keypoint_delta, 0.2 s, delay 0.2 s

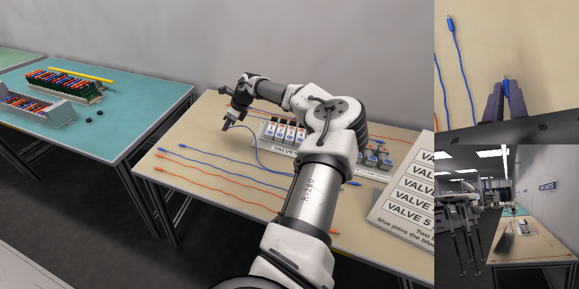R 37 508 647, -34 93 14, 39 0 92, 10. Base. Camera 592, 0 69 73, 100 0 0

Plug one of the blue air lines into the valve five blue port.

R574476495573517481565517462 B500500500
